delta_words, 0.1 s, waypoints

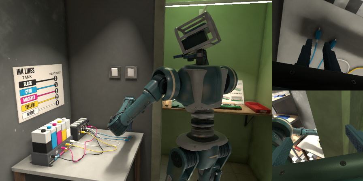R 323 6 1389, -89 14 -44, -45 0 90, 110. L -39 496 1219, 0 99 15, -8 15 -99, 24. Base. Camera 570, 0 18 98, 100 -1 0

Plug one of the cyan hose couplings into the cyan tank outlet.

R right 0 L left 9 down 12 away 4 tipnear 3 ccw 1 tipright 5 B500501500
